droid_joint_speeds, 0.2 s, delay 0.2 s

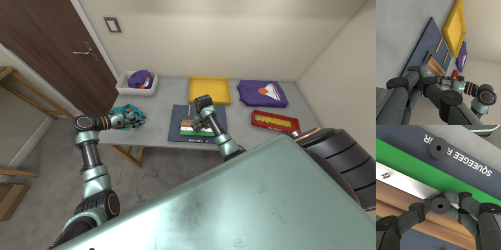R joints 9 6 96 7 -104 -91, 463 -273 859, 0 0 -100, -2 100 0, 15, tips 0 -16 145, 12 16 146, -12 16 146. L joints 22 0 84 58 -88 109, 572 36 1008, 18 -85 -50, 10 -49 87, 0, tips 0 -26 139, 12 -24 156, -12 -20 155. Torso joints 806. Base. Camera 116 -29 1554, 48 -23 -85, -42 -91 0

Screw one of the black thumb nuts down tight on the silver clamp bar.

[0.00, -0.01, -0.01, -0.02, 0.00, 2.11, 1.00, 0.000, 0.000, 0.000, 0.000, 0.000, 0.000, 0.000, 0.000, 0.000, 0.00, 0.00, 0.00, 0.00, 0.00, 0.00, 1.00, 0.000, 0.010, 0.005, 0.000, 0.000, 0.000, 0.000, 0.000, 0.000, 0.000, 0.000, 0.000, 0.00]
